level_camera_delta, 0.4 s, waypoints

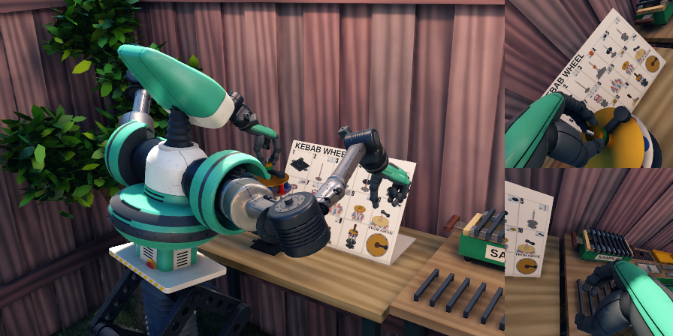R 306 586 1254, -7 99 15, 92 1 38, 34, tips 15 22 124, 24 71 126, 6 71 126, -10 40 66, -22 39 59. L 18 588 1594, 0 100 1, -87 0 -49, 18, tips 22 -29 124, 25 -63 126, 6 -62 125, -10 -43 56, -22 -41 51. Base. Camera 888, -2 36 93, 100 5 0

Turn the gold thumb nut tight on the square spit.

R500500500500500500499t500501500r500500500l501501499 L502499498499485500505t500503500i500497500m500497500r500501501l500501501 B500500500
